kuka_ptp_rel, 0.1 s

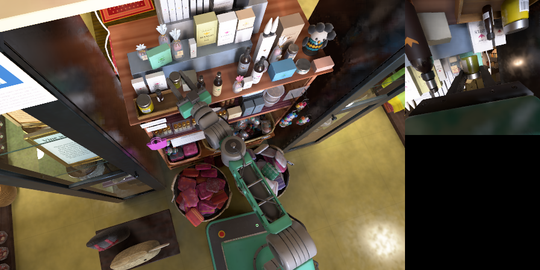R joints -15 5 29 69 -6 -7 -2, 782 234 152, 93 36 -9, -36 93 -1, 41. Torso joints 580. Camera 310 253 950, 29 -8 -95, -22 -97 1

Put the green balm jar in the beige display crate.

PTP_REL {A1 -0.53, A2 -0.29, A3 1.43, A4 1.62, A5 -0.37, A6 -2.73, A7 -0.40}
GRIP(30.9)
